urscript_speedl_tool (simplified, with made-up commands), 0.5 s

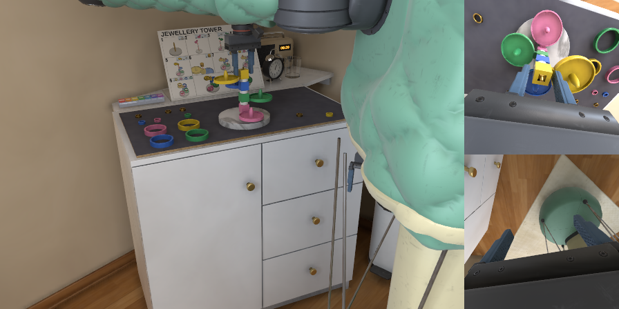R 405 674 1139, -8 98 -16, 90 0 -44, 110. L 26 343 1394, 0 100 0, -93 0 -36, 42. Camera 1329, -1 42 91, 100 3 0

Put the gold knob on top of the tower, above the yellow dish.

right: speedl(in_tool([0.000, 0.000, 0.000, 0.00, 0.00, 0.00]), a=5)
right: rq_move(0)
left: speedl(in_tool([-0.085, -0.010, -0.014, 0.01, 0.01, -0.51]), a=5)
left: rq_move(152)
